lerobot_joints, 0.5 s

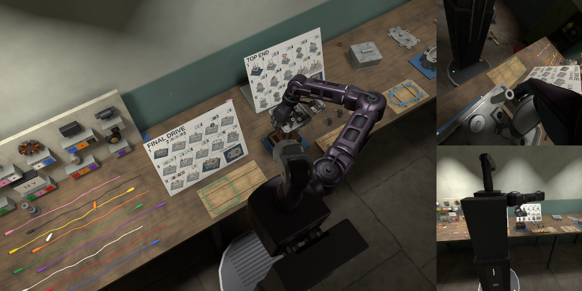R joints 91 72 -103 104 -72 72 107, 404 -296 248, 4 -27 -96, -17 95 -27, 50, tips 11 9 104, 16 73 105, 3 71 105, -12 69 102, -24 67 92. Torso joints 794. Base. Camera -126 251 1407, 44 -19 -88, -49 -87 -5
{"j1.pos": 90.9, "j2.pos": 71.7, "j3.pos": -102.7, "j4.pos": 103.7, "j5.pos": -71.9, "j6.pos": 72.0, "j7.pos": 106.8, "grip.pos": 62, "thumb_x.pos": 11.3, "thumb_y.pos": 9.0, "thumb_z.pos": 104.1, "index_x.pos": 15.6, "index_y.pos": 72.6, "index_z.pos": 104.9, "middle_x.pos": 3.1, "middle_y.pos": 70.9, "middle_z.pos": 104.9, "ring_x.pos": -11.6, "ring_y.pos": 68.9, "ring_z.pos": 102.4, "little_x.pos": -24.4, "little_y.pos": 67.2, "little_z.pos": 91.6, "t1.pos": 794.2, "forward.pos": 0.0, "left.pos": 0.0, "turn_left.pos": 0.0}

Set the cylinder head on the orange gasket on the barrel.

{"j1.pos": 93.7, "j2.pos": 72.2, "j3.pos": -107.0, "j4.pos": 105.7, "j5.pos": -73.0, "j6.pos": 69.6, "j7.pos": 108.0, "grip.pos": 43, "thumb_x.pos": 17.5, "thumb_y.pos": 65.3, "thumb_z.pos": 74.4, "index_x.pos": 16.6, "index_y.pos": 35.5, "index_z.pos": 94.9, "middle_x.pos": 3.1, "middle_y.pos": 48.9, "middle_z.pos": 98.9, "ring_x.pos": -10.5, "ring_y.pos": 58.5, "ring_z.pos": 101.3, "little_x.pos": -23.8, "little_y.pos": 63.9, "little_z.pos": 92.0, "t1.pos": 794.5, "forward.pos": 0.0, "left.pos": 0.0, "turn_left.pos": 0.0}
